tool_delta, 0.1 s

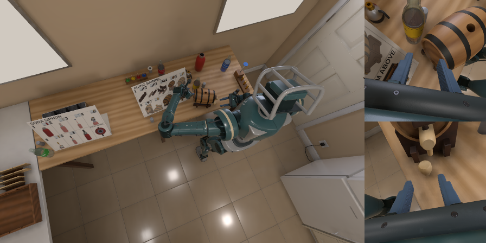R 429 1339 587, -83 56 0, 0 0 100, 46. L 149 1202 612, 47 78 40, 64 1 -77, 45. Base. Camera 1380, 7 95 29, 100 -7 0

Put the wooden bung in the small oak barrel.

R503502508501499499500 L500500500 B500500500
